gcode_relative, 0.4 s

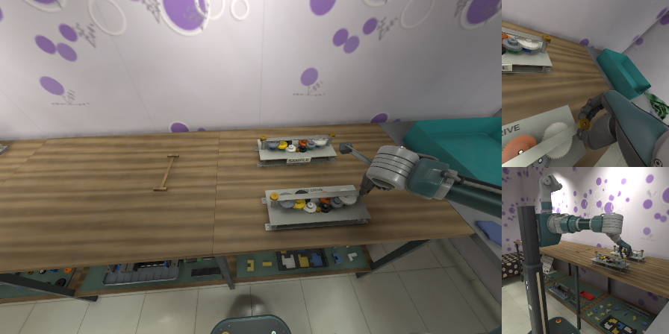R 441 -386 111, 1 0 -100, 62 -79 1, 15, tips 14 31 124, 25 59 124, 5 64 126, -10 43 56, -22 42 51. Base. Camera 131 -10 590, 67 -5 -74, -7 -100 0

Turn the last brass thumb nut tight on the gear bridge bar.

G91 G1 X1.1 Y-0.7 Z-0.9 A0.1 B0.1 C-10.3 S0.0
M100 (thumb) -7.2 4.4 -1.2
M100 (index) -0.6 -3.3 -1.1
M100 (middle) -0.1 -2.4 -0.1
M100 (base) 0.3 -0.1 0.0
